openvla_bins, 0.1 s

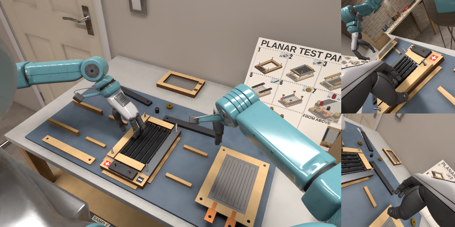R 134 58 687, 0 74 67, 15 -66 73, 39, tips 15 20 125, 21 74 125, 4 73 125. L -135 57 779, 1 74 67, -86 -33 38, 34, tips 16 -23 124, 21 -73 125, 4 -72 125. Base. Camera 614, 0 -74 -67

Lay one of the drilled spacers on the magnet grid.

110 128 129 128 130 130 103 128 128 128 128 128 128 128 128 128 127 119 123 128 127 127 95 128 128 128 128 130 128 128 128 128 128 128 128
